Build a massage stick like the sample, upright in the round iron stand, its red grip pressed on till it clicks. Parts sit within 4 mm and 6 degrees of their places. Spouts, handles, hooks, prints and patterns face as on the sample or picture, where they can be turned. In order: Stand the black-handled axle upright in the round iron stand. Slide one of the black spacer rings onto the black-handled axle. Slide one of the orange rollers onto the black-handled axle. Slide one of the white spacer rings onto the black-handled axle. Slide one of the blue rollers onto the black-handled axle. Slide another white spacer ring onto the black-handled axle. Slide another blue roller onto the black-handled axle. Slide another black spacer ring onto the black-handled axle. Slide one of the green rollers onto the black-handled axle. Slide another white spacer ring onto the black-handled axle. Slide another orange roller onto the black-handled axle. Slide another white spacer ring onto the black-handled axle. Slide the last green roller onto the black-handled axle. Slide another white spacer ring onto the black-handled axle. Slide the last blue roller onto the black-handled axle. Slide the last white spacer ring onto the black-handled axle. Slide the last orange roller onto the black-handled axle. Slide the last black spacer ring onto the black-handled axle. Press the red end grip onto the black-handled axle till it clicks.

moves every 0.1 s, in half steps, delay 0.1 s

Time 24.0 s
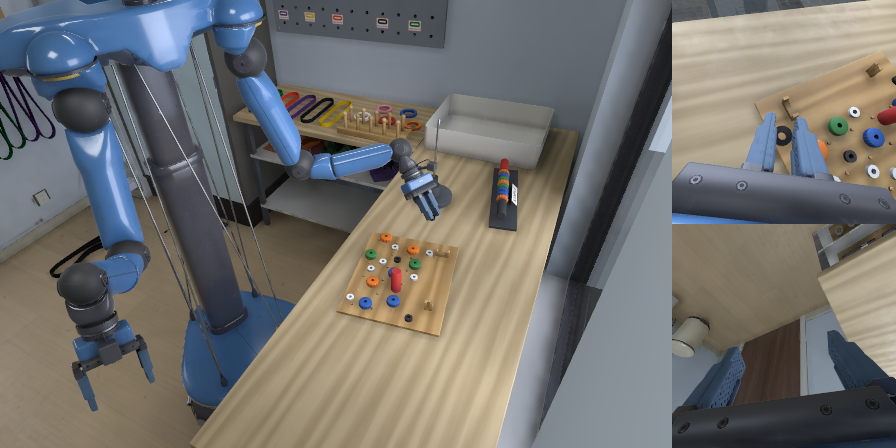C539 R382693363511593464578515561094e358683448 L560716523541571443419500441021e457688556

L496416565500490500500
L497418569500488500500
L498420574500488500500
L499424578500488500500
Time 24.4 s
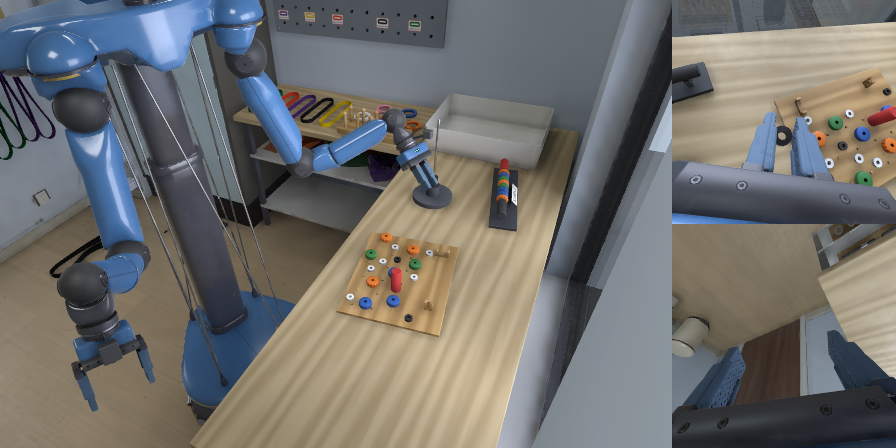C539 R382693363511593464578515561094e358683448 L559697537547571447425500434021e459687559

L500428579500488500500
L503430582500488500500
L504434584500488500500
L507436587500488500500
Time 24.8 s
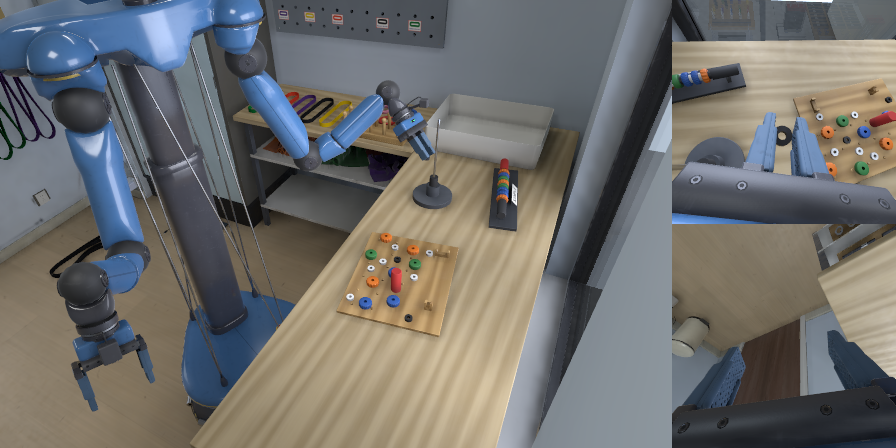C539 R382693363511593464578515561094e358683448 L559681555552571451431500428021e466684566

L511442591500488500500
L515448593500490500500
L522456592500490500500
L528466587500492500500
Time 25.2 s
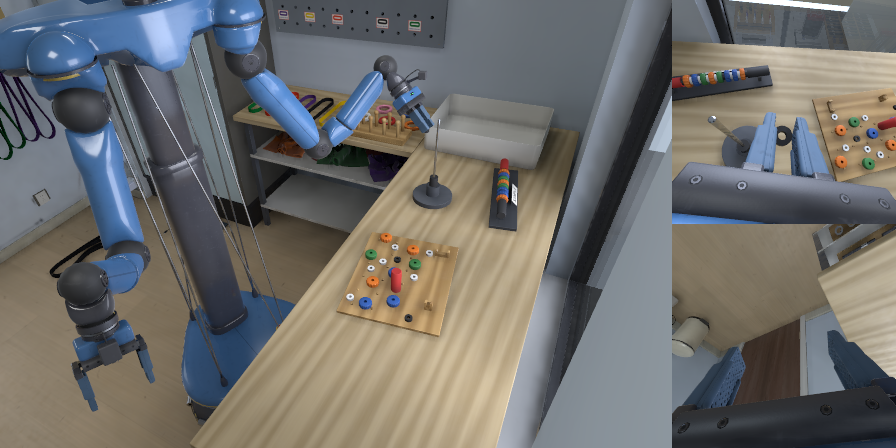C539 R382693363511593464578515561094e358683448 L562669576556570456437500422021e475677577

L528482568501494502500
L524494545
L514498522
hold
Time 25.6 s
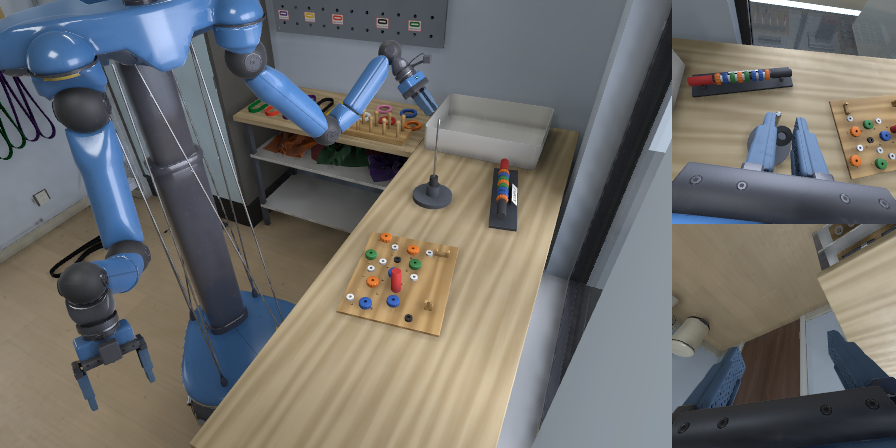C539 R382693363511593464578515561094e358683448 L567666588556571458440500420021e479673582

hold
hold
hold
hold
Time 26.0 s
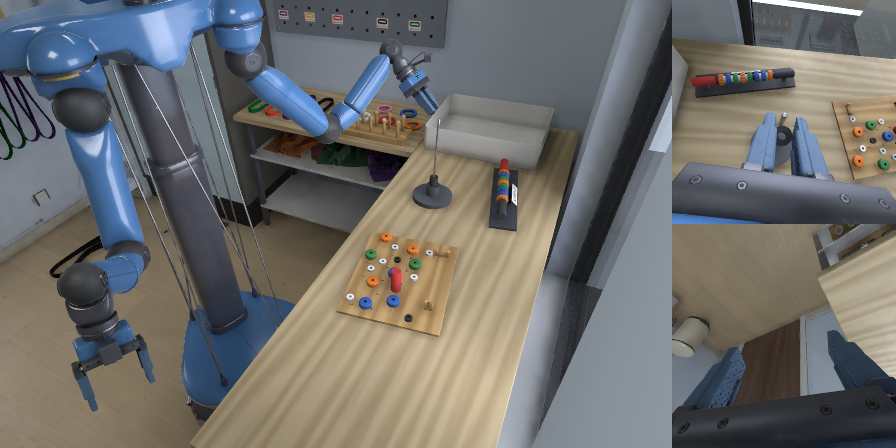C539 R382693363511593464578515561094e358683448 L568665589557571458440500420021e479672583

L514502488
L527504479
L528504478
L520504483
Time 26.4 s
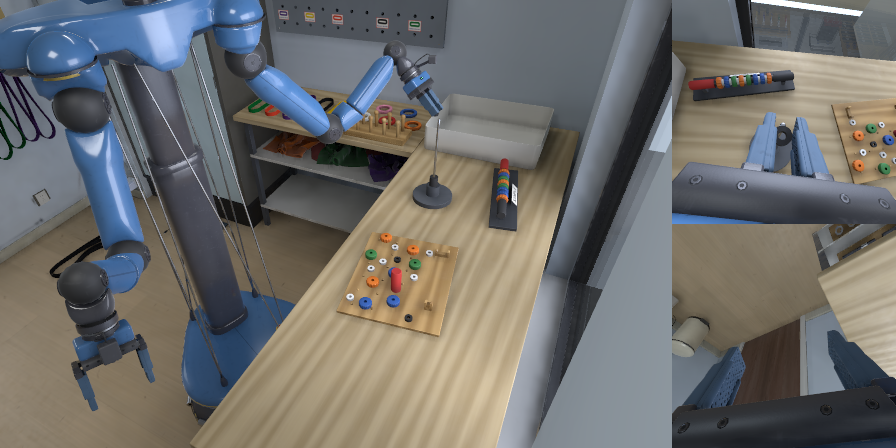C539 R382693363511593464578515561094e358683448 L572666586556571458440500420021e482671581

L511506491
L504510499
L500514500
L500514500
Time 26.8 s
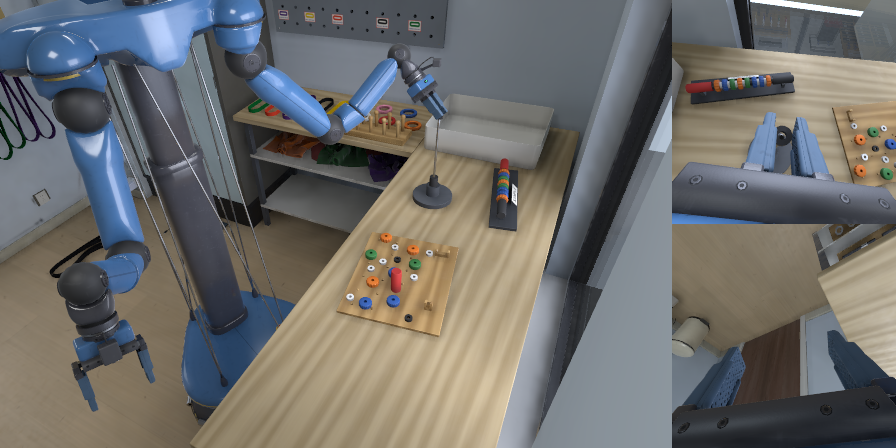C539 R382693363511593464578515561094e358683448 L574668584557571458440500420021e481672580

L500508500
hold
hold
L498524501
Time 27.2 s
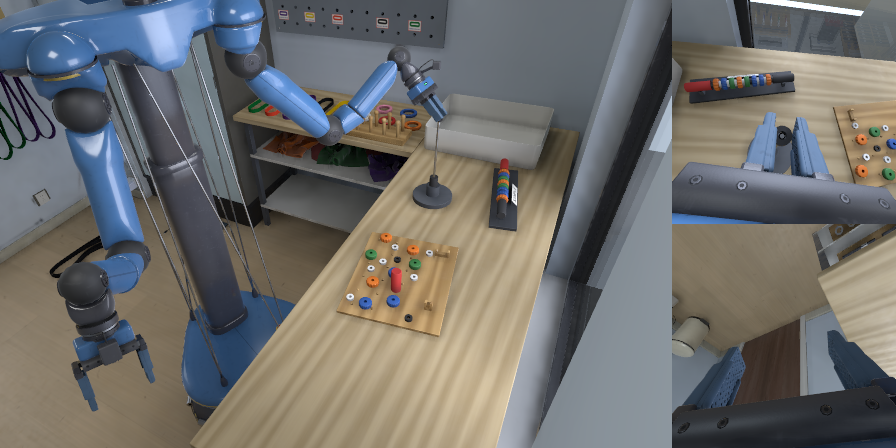C539 R383693363511593464578515561094e358683448 L574670584557571458440500420021e481672580

L498552501
L500576500
L500592500
L500602500
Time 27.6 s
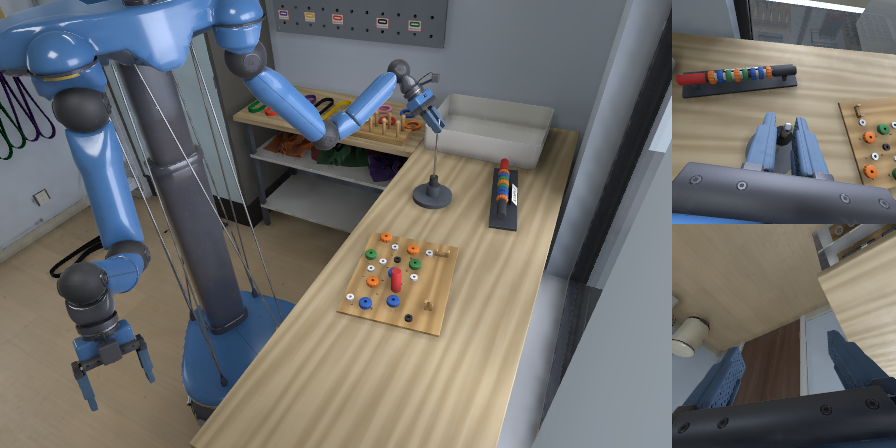C539 R382693363511593464578515561094e358683448 L574683584556571458440500420021e477675578

L500606500
L498608501
L498604501
L498596501
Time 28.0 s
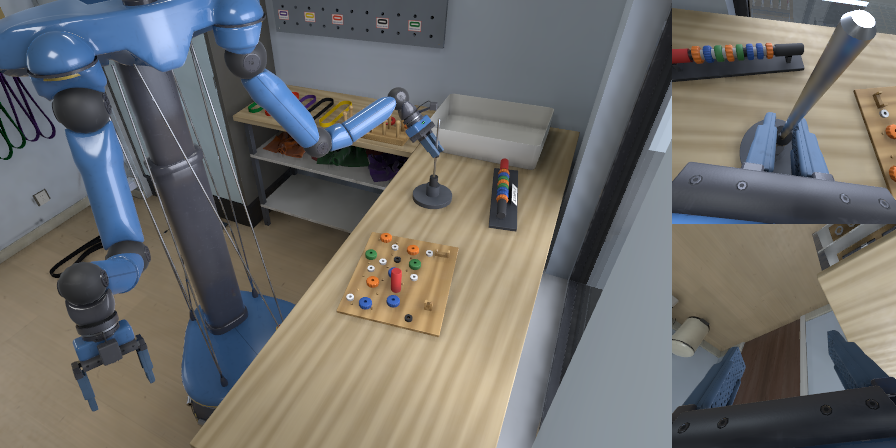C539 R382693363511593464578515561094e358683448 L574709584556571458440500420021e470681574

L499584498
L500562500
L500540500500500500513
L498518501
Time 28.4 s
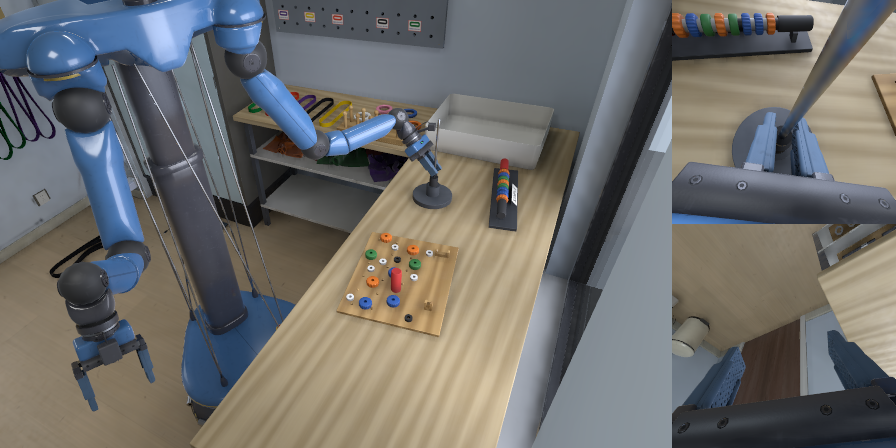C539 R383693363511593464578515561094e358683448 L574723584557571458440500420021e469681574

hold
hold
hold
hold
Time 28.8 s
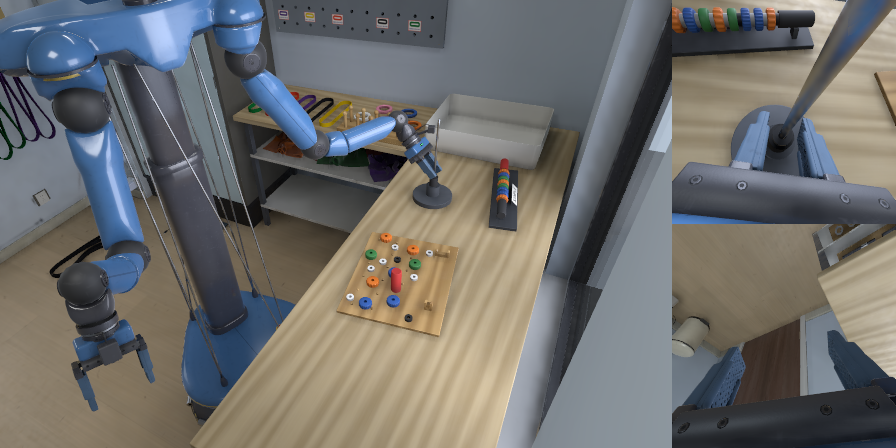C539 R382693363511593464578515561094e358683448 L574724584556571458440500420034e469681574

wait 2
L481488514
L458478528
L435470538
L420468533500500500513
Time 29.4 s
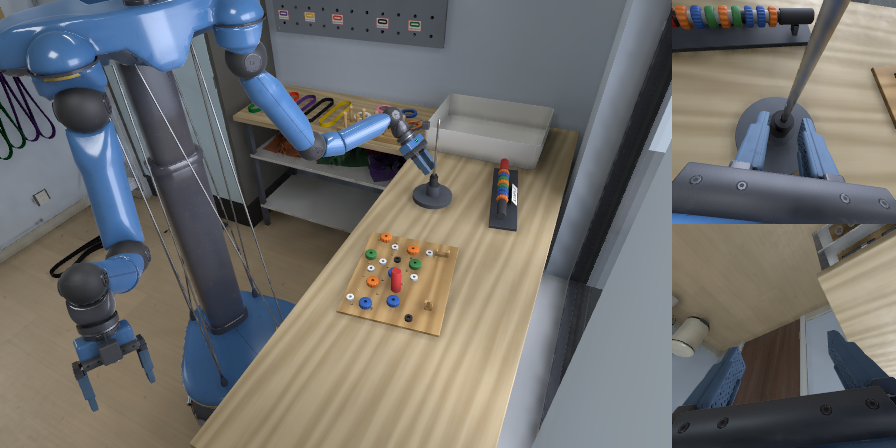C539 R383693363511593464578515561094e358683448 L565720590557571458440500420034e463684574

L421482489
L435496438500502500500
L455508404
L471514395
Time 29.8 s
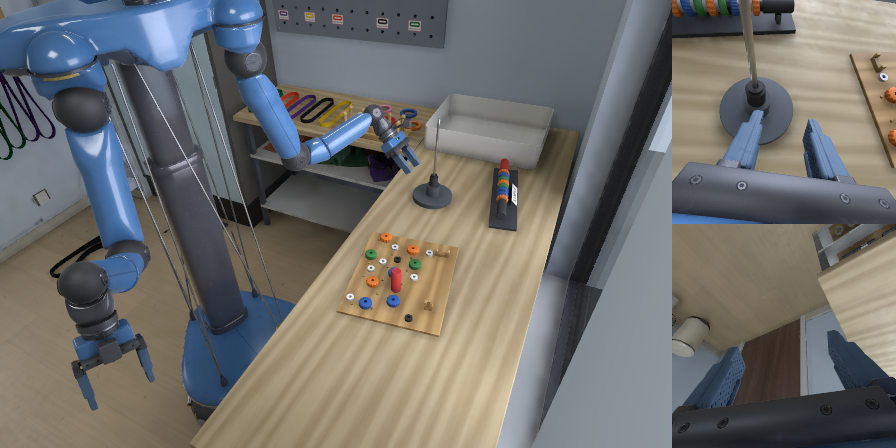C539 R382693363511593464578515561094e358683448 L552718583557571458440501420047e453688569

L483516393497502500500
L489518393
L490520394500502500500
L493522395
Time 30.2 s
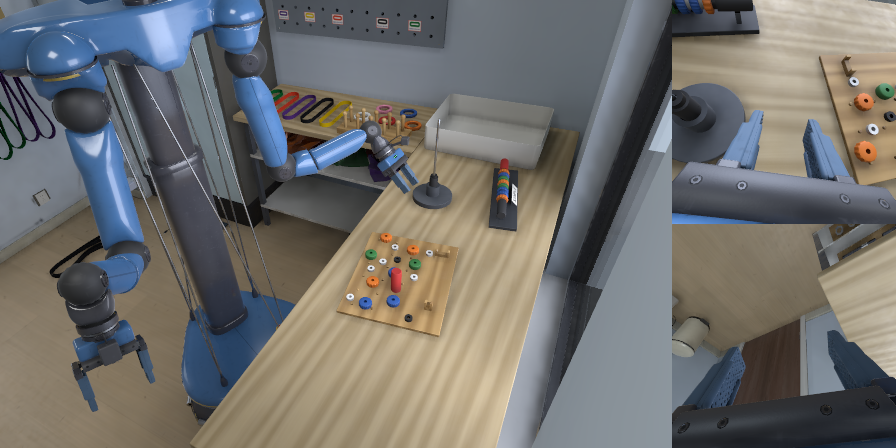C539 R382693363511593464578515561094e358683448 L548723556556571457439500421047e439692558

L494524393
L496526392499502498500
L497528394
L498530398498502501500
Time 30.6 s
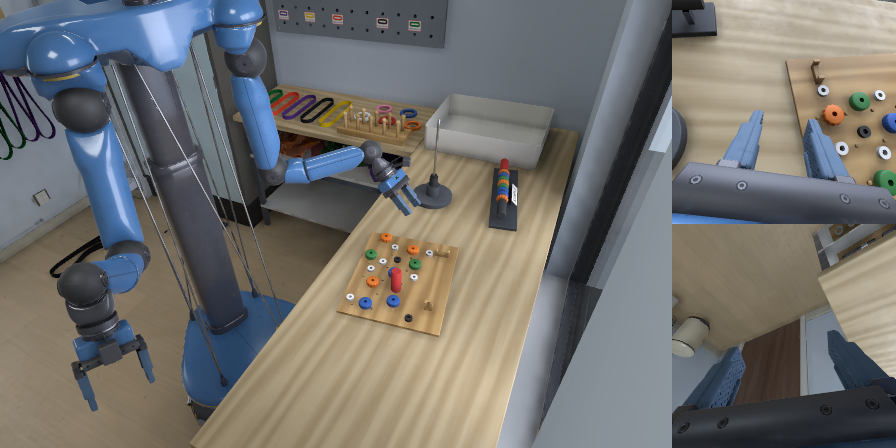C539 R382693363511593464578515561094e358683448 L547728532556571457438501421047e434692555

L496534402
L496538408500502500500
L496534429
L496526453
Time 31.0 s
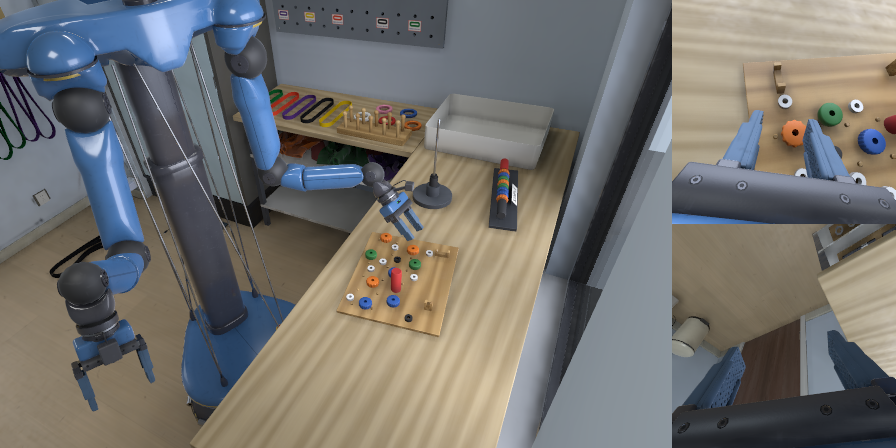C539 R382693363511593464578515561094e358683448 L546736512555571456438500422047e435692554

L497514479
L499504496
hold
hold
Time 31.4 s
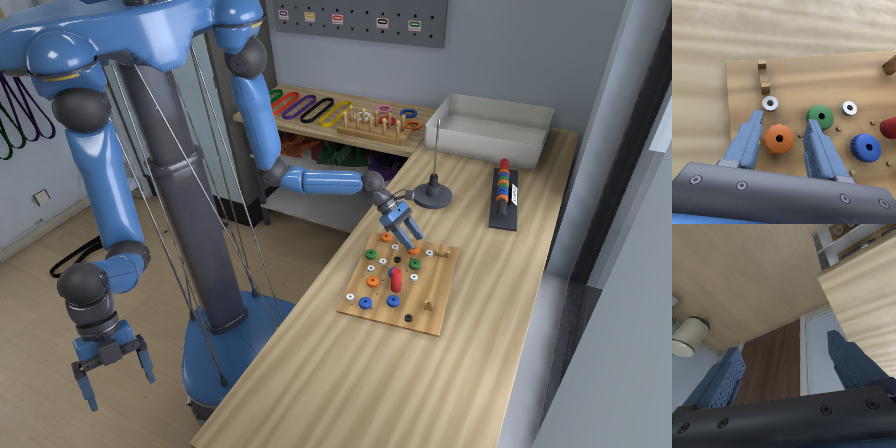C539 R382693363511593464578515561094e358683448 L545738509555571456438500422047e435692553

L501512502
L503524500
L500526500
L500522500
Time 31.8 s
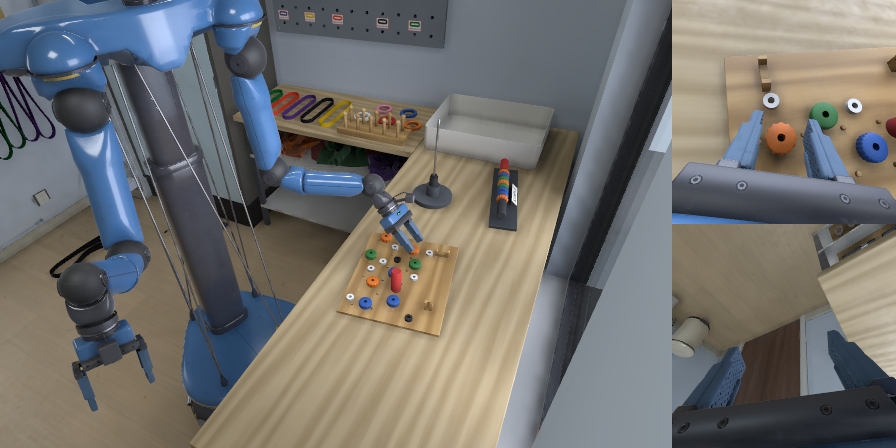C539 R382693363511593464578515561094e358683448 L546742510555571456438500422047e436692553

L498516501
L500508500
hold
L500500500
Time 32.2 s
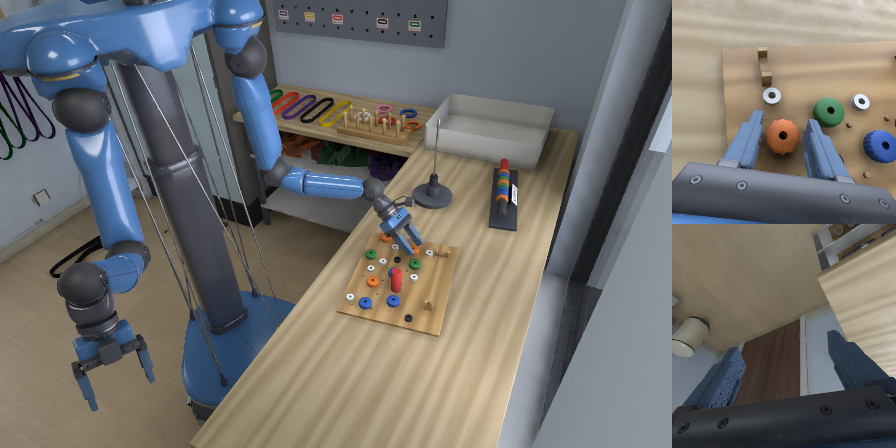C539 R382693363511593464578515561094e358683448 L546745510555571456437500422047e436692553

L500500500500500500460
L500500500500500500460
L500498500500500500460
hold
L498500501500500500463
hold
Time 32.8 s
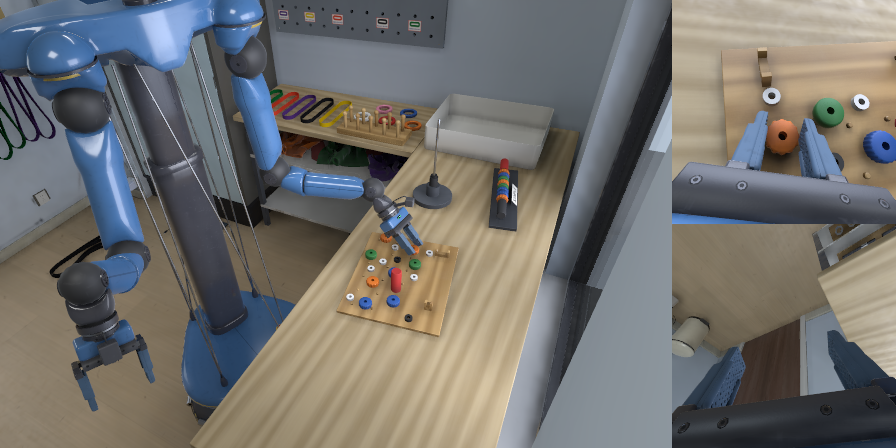C539 R382693363511593464578515561094e358683448 L546745509555571456437500422037e436692553

hold
hold
L501474502
L501444504
L503422521
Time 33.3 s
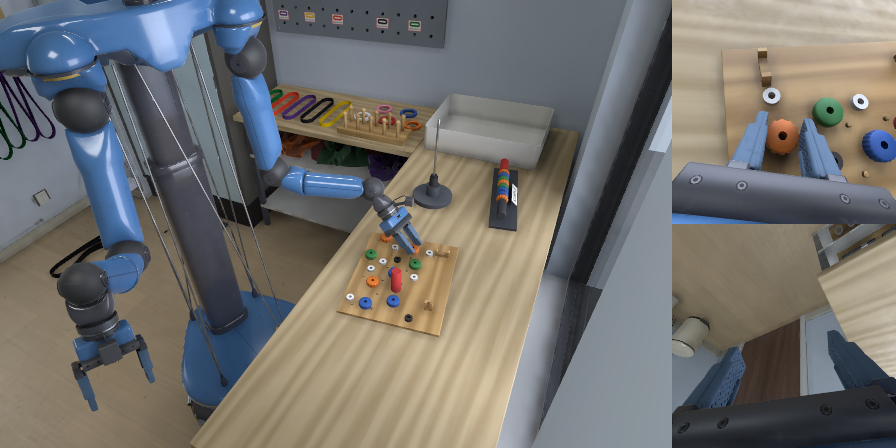C539 R383693363511593464578515561094e358683448 L546741510555571456438500422037e436692554

L504410541
L508410554
L510414563500498500500
L513416569
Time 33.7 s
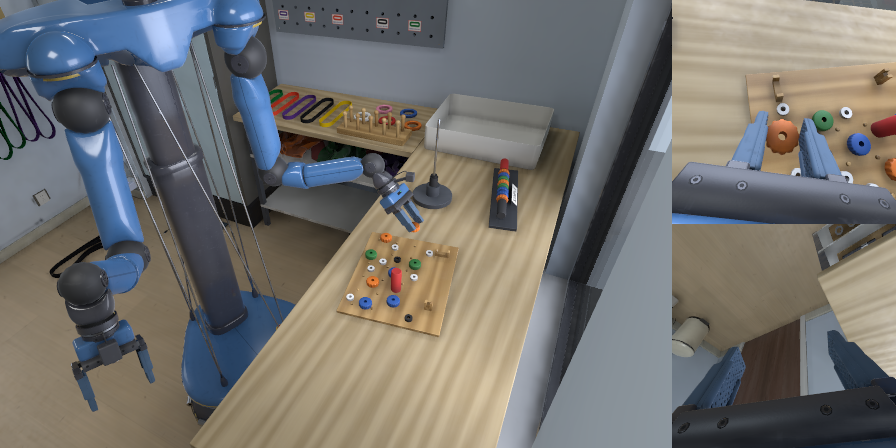C539 R382693363511593464578515561094e358683448 L547722519555571456438500422037e436692554

L514420573
L513422576
L515424577500498500500
L515426577
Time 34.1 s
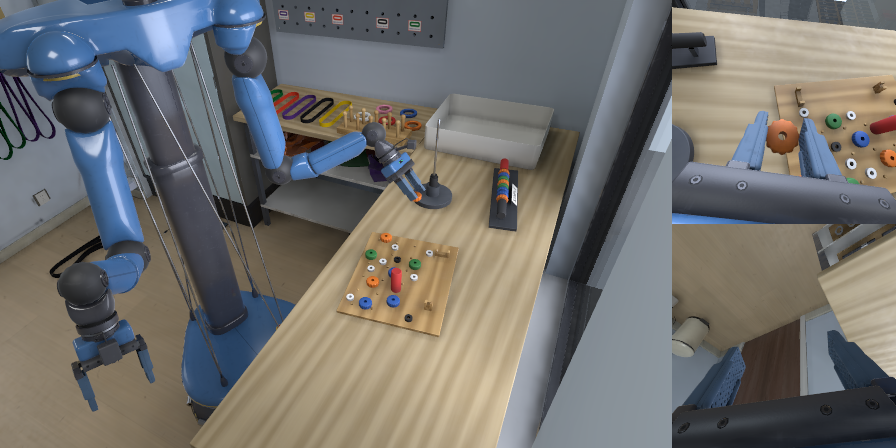C539 R382693363511593464578515561094e358683448 L549706534556571456438500421037e441691555

L516426579
L517428581
L519430582500498500500
L520434584
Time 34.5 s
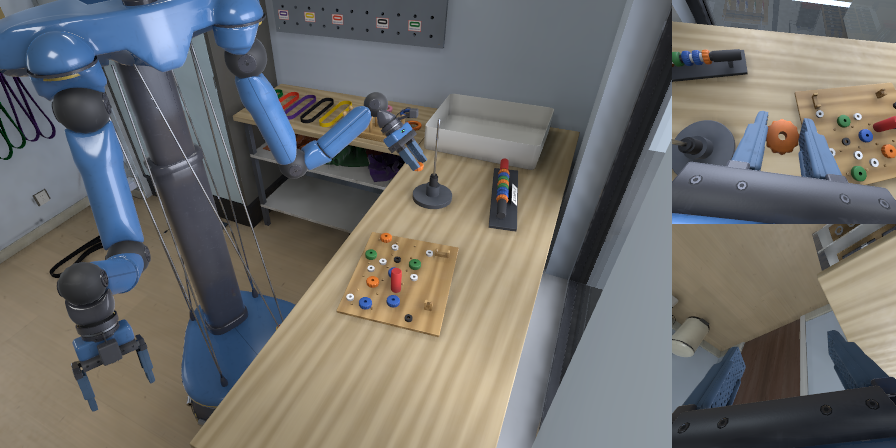C539 R382693363511593464578515561094e358683448 L553688553556571457439500421037e456688562

L521434585
L524436585
L526440587
L530446586500498500500
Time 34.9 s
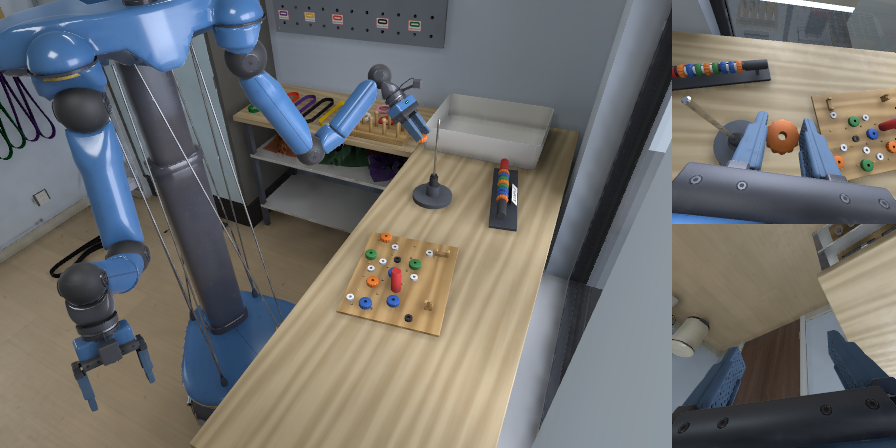C539 R382693363511593464578515561094e358683448 L558675570556571457439500420037e467683571

L533452583
L531468563
L527484543
L516494521
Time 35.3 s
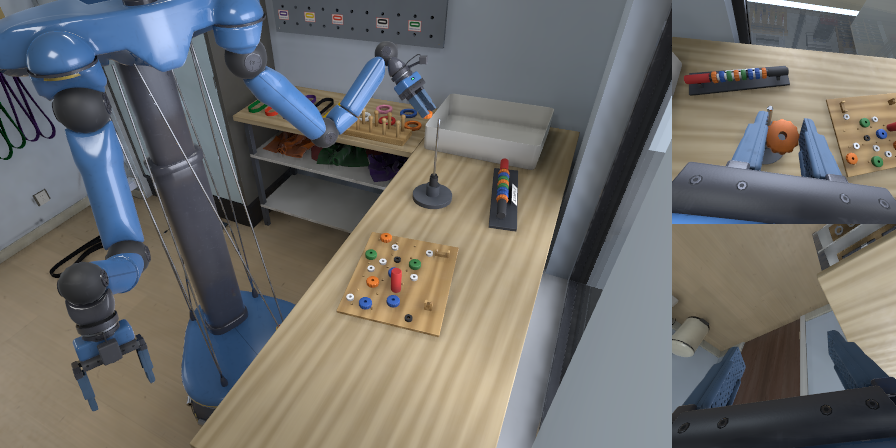C539 R382693363511593464578515561094e358683448 L565665588556571457440499420037e479673583

hold
hold
hold
hold
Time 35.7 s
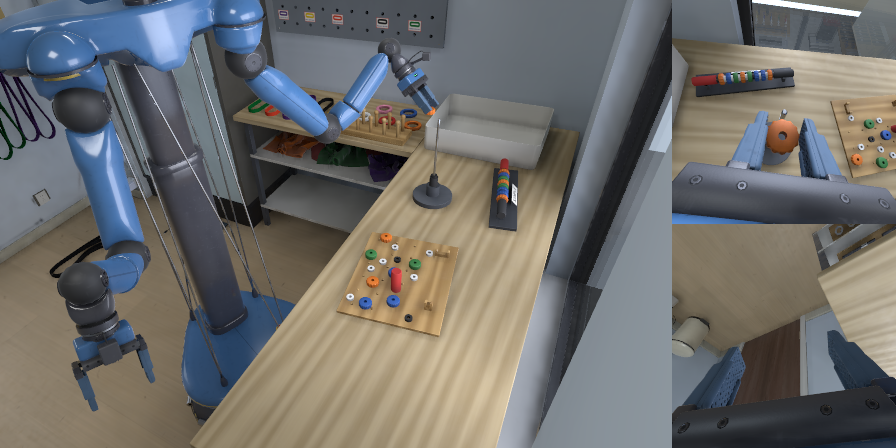C539 R382693363511593464578515561094e358683448 L567664590557571458440500420037e479672583

hold
L516502488
L533502474
L534504472
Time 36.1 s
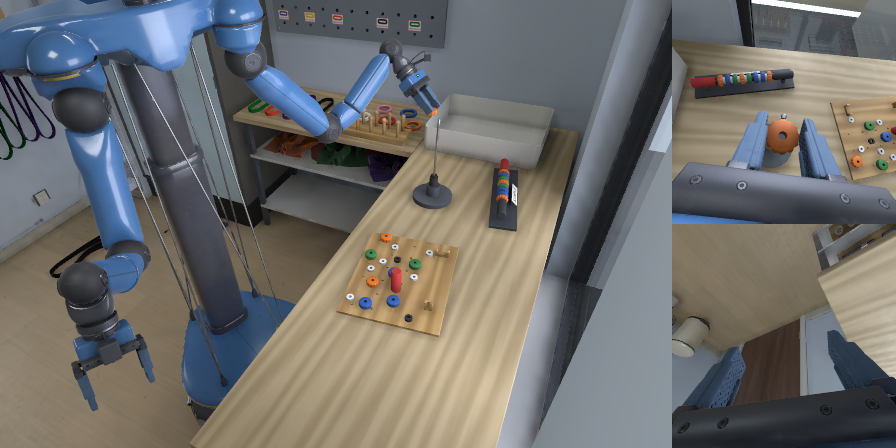C539 R382693363511593464578515561094e358683448 L570665587556571457440500420037e481672582

L527506479
L515506490
L506508498
L500512500
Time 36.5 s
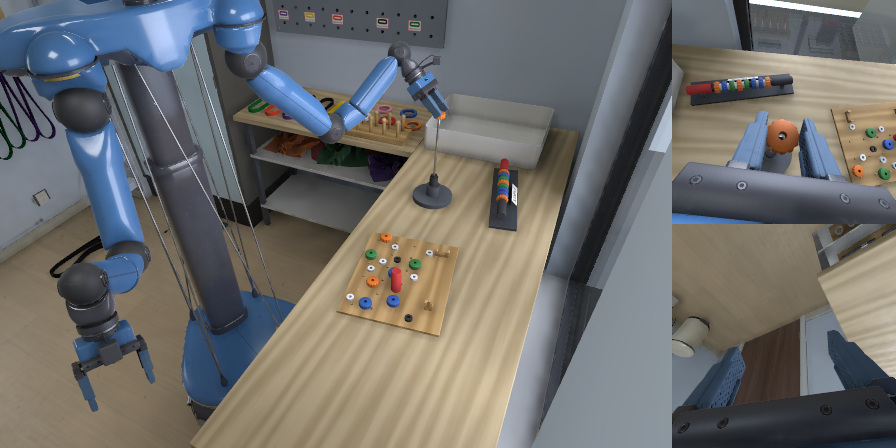C539 R383693363511593464578515561094e358683448 L574666584557571458440500420037e482671580

L498518501
L498532501
L500550500
L500572500
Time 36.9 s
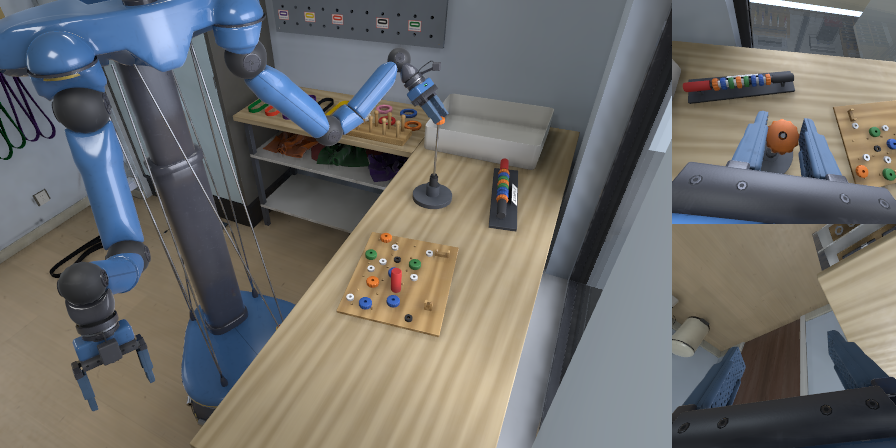C539 R382693363511593464578515561094e358683448 L574672584557571458440500420037e481673580

L500588500
L498598501
L498604501
L500604500
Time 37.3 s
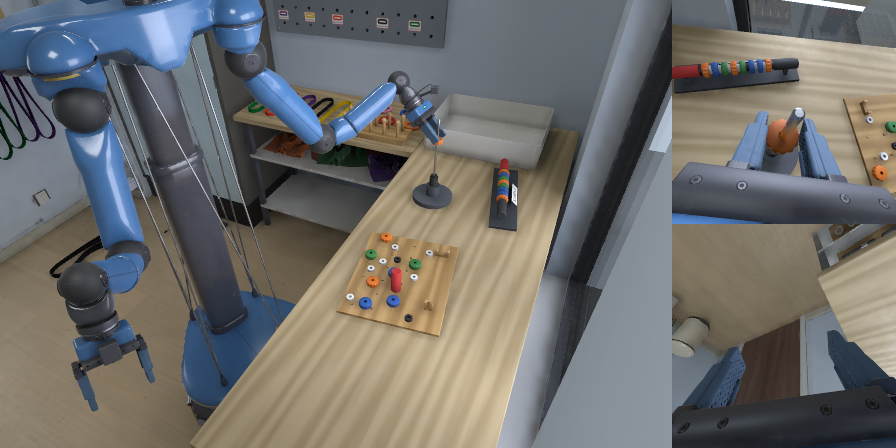C539 R382693363511593464578515561094e358683448 L574695584556571457440500420037e473679576

L500600500
L499594498
L498580501
L498558501
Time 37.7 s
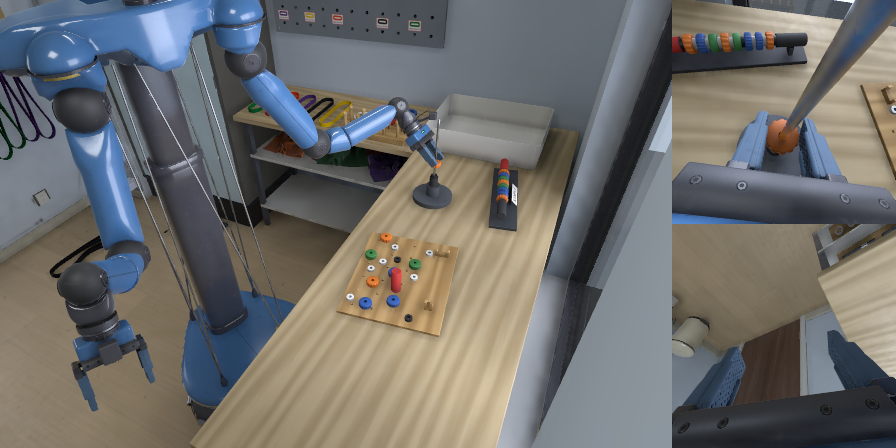C539 R383693363511593464578515561094e358683448 L574716584557571457440500420037e469681574

L498538501500498500511
L500518500
hold
hold
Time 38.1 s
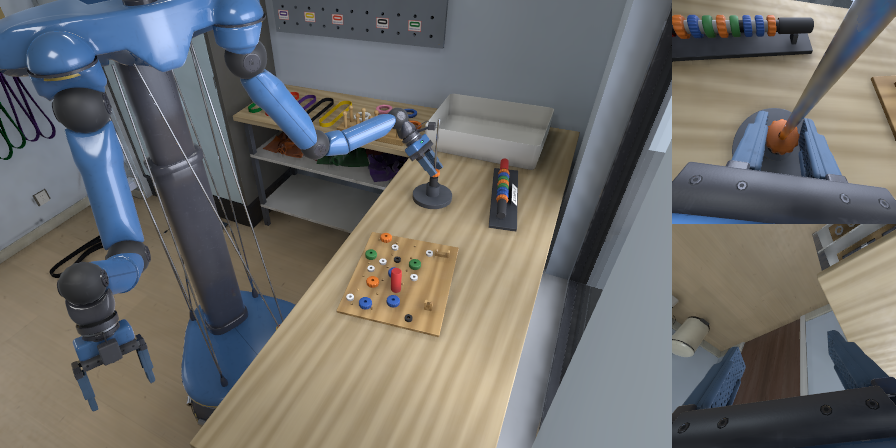C539 R382693363511593464578515561094e358683448 L574721584557571458441500420037e469681574

hold
hold
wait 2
L482490513
L460480524500502500500
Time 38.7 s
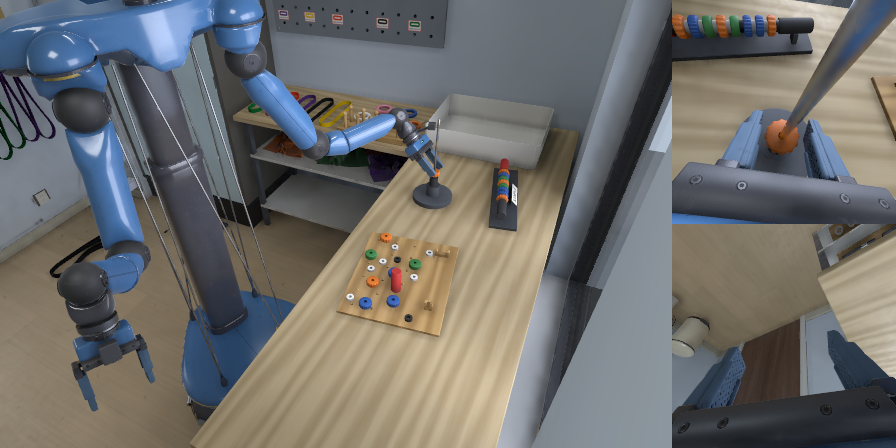C539 R382693363511593464578515561094e358683448 L574721584557571458441500420048e469681574

L437476526500504500500
L424478513500506500484
L425490475500508500500
L435504435500510500500
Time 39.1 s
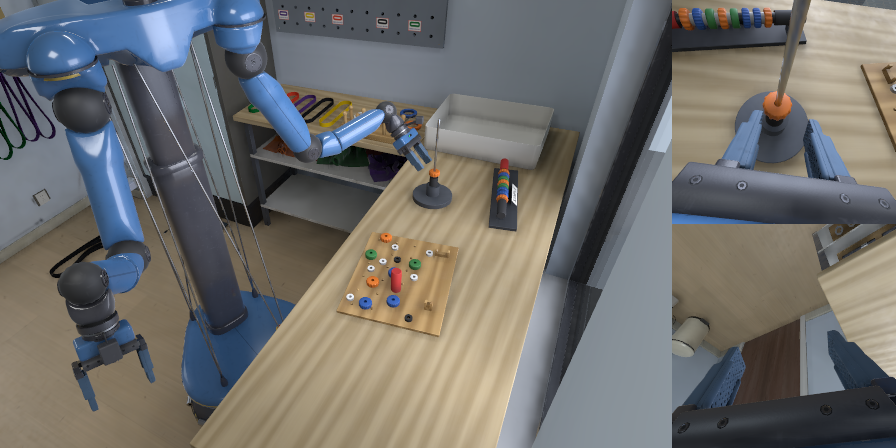C539 R382693363511593464578515561094e358683448 L560716588556571456438500421048e457686571

L448512410500510500500
L458516404500512500500
L464518404500512500500
L465520406498512501500
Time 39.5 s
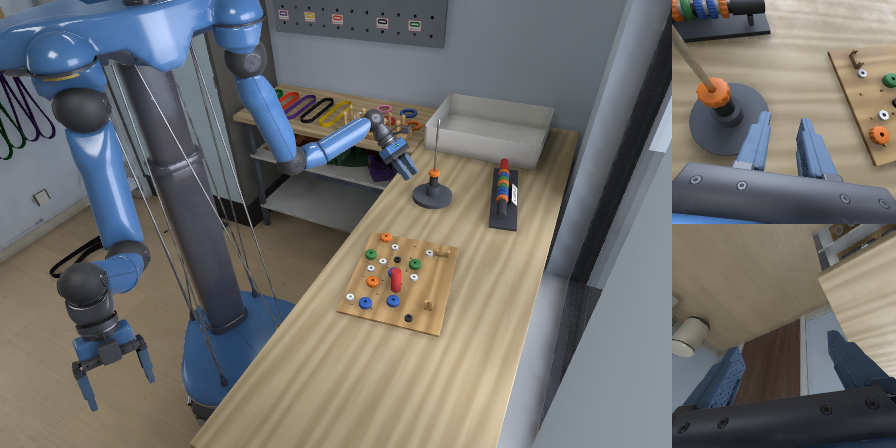C539 R382693363511593464578515561094e358683448 L548719569552571452432501427032e445691562

L467522404498512501500
L469524404499512498500
L471526403499512498500
L474526403498512501500
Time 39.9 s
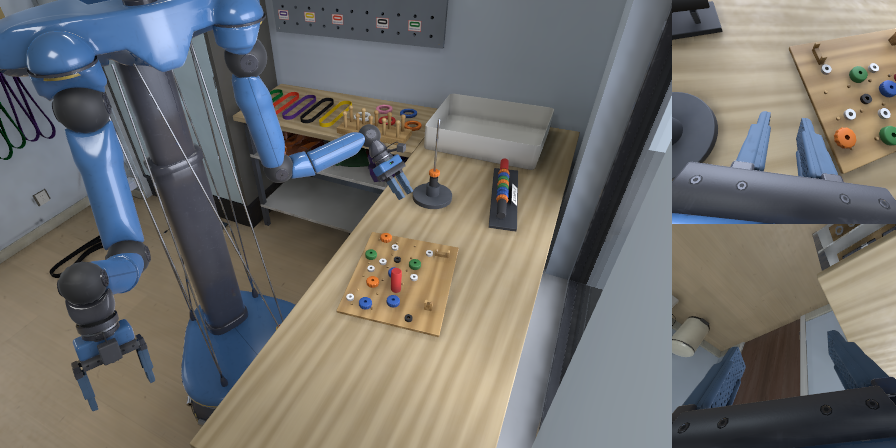C539 R382693363511593464578515561094e358683448 L541724548548571448426501433032e436692556

L475528405500512500500
L475532408500510500500
L473536412498510501500
L474536419499508498500
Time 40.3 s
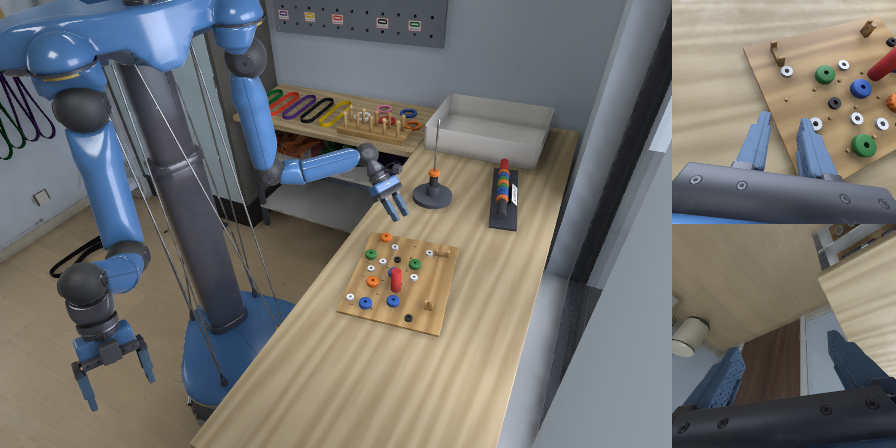C539 R382693363511593464578515561094e358683448 L535731526543571444420500439032e430692555

L481532439499504498500
L488526462
L493516483
hold
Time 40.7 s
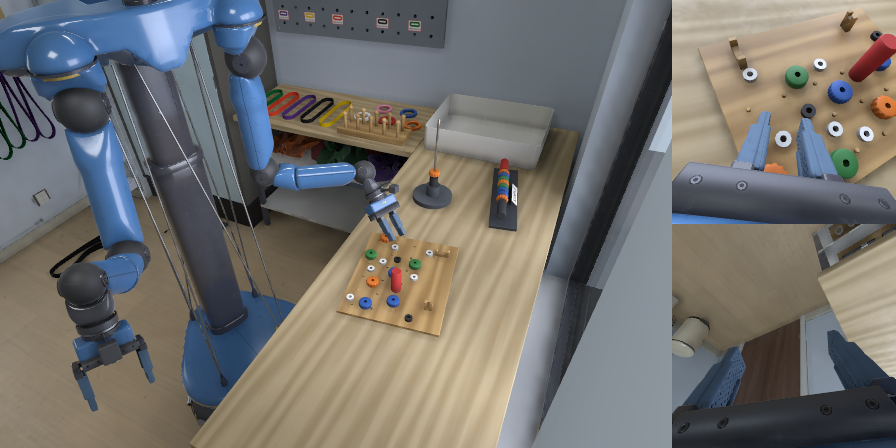C539 R382693363511593464578515561094e358683448 L532738515541571443419500442032e428692555

hold
hold
L500512500
L500526500
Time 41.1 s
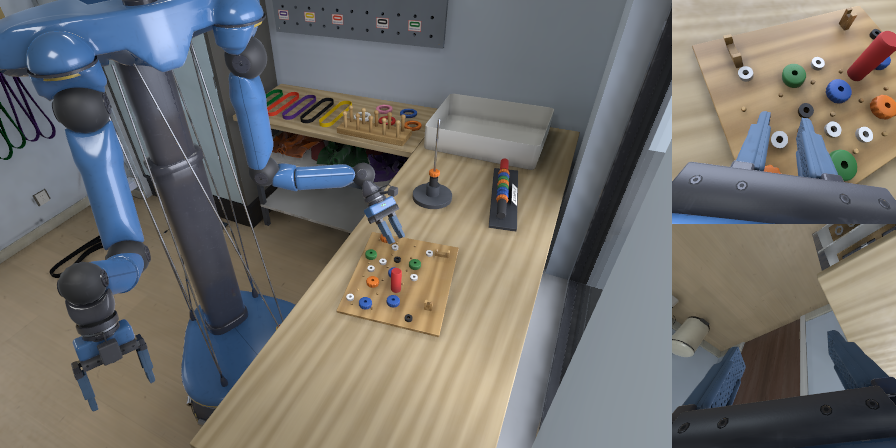C539 R382693363511593464578515561094e358683448 L531738514541571442419500442032e427692555

L500530500
L500526500
L500518500
L500510500
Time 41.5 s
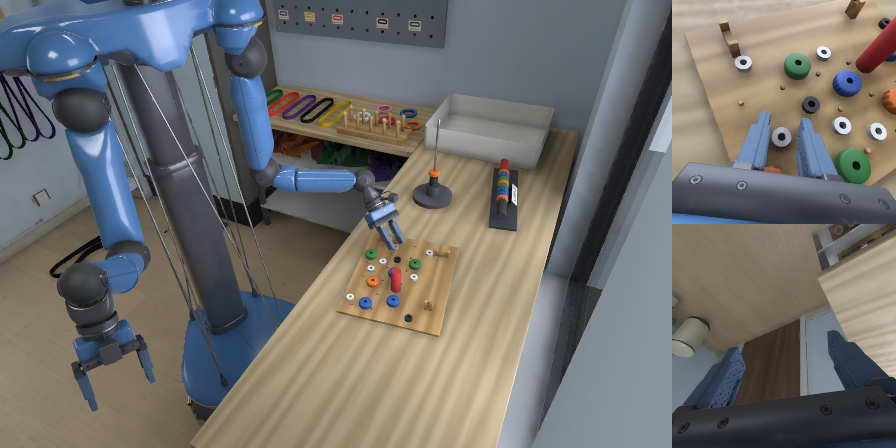C539 R382693363511593464578515561094e358683448 L531745514541571442419500442032e428692555

hold
hold
L500500500500502500468
hold
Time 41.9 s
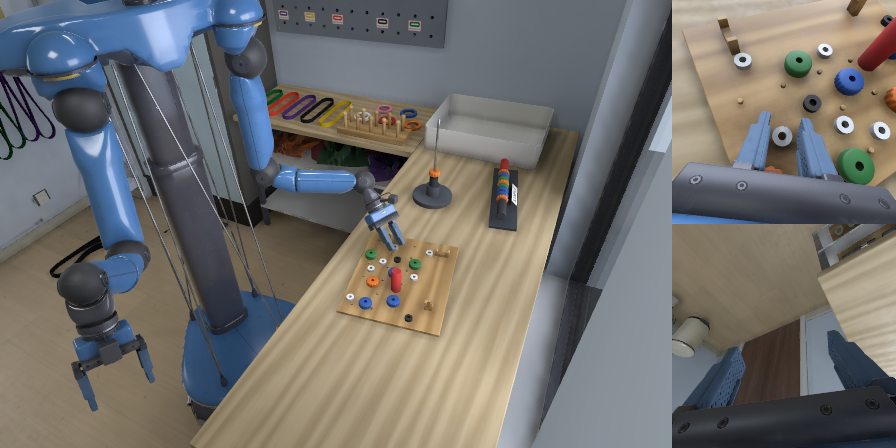C539 R382693363511593464578515561094e358683448 L531745514541571442419500442032e428692555

hold
hold
hold
hold
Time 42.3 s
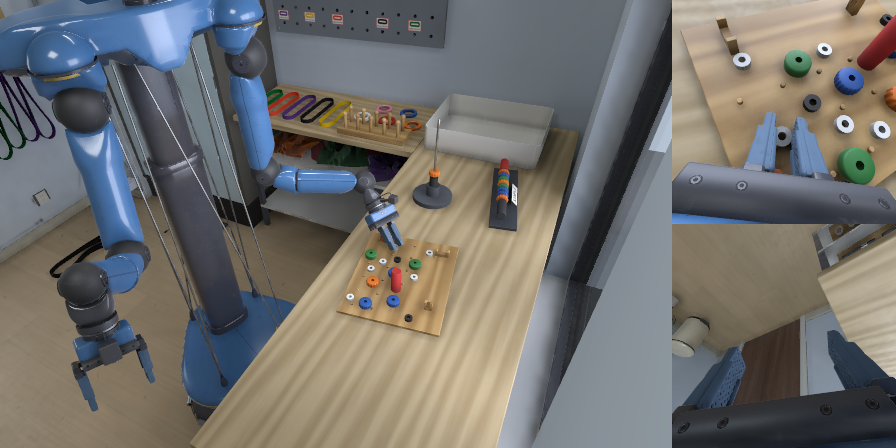C539 R382693363511593464578515561094e358683448 L531746514541571442418500442020e429692555

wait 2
L500474503
L501446507500498500500
L507424520500496500500
L513412536500494500500
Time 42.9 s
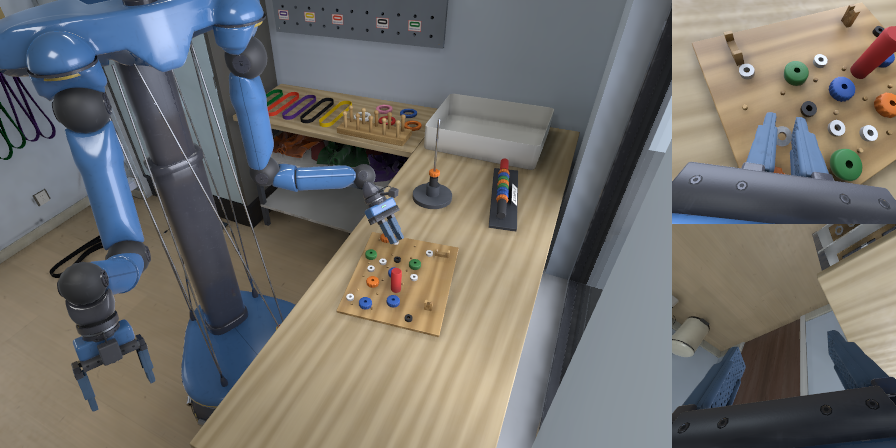C539 R382693363511593464578515561094e358683448 L532735516542571443419500441020e428692555

L518408551500494500500
L523412560500492500500
L525416565500492500500
L527420567501492502500
